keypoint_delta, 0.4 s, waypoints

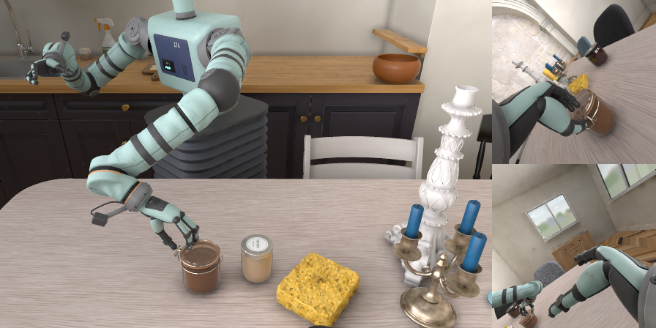R -516 262 1008, 72 19 -66, -67 -6 -74, 81, tips 13 -10 103, 18 89 104, 3 90 105. L -136 511 615, 32 95 -6, -91 33 25, 26, tips 13 -21 104, 18 -59 106, 3 -60 105. Camera 606, 0 47 89, 100 0 0

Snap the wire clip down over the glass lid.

R500500502500499499500499499 L513509498480501504474512506t500500500i500502500m500502500
